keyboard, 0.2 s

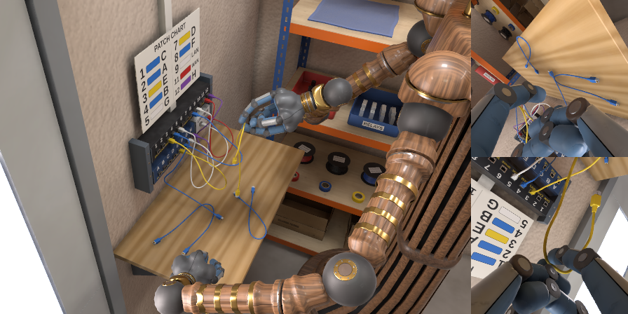R 73 784 1043, -90 44 2, -12 -20 -97, 0, tips 0 21 146, 9 1 179, 0 -25 105, -11 1 179. L -32 1097 765, 25 57 78, -18 82 -54, 0, tips 0 -21 146, 20 0 179, 0 25 104, -20 -1 179. Base. Camera 1254, 3 66 75, 100 -5 0

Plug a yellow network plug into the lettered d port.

R> r1 thumb 0 0 2 L> thumb 0 0 1
